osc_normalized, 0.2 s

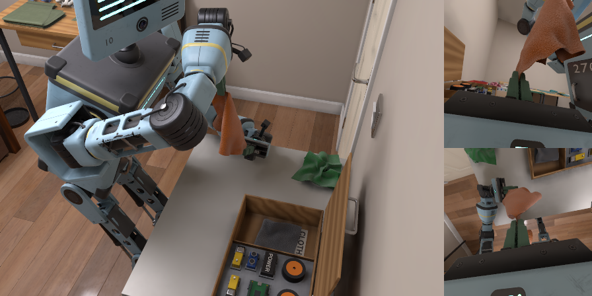R 353 40 414, 7 4 -100, 0 -100 -4, 2. L 420 51 178, -12 -85 52, -99 13 0, 2. Base. Camera 642 -878 1096, -22 69 -69, 96 29 -2

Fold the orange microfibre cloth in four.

[0.001, -0.019, -0.018, -0.006, 0.020, 0.036, 1.00, -0.014, 0.044, 0.034, 0.111, -0.008, 0.021, 1.00, 0.000, 0.000, 0.000]
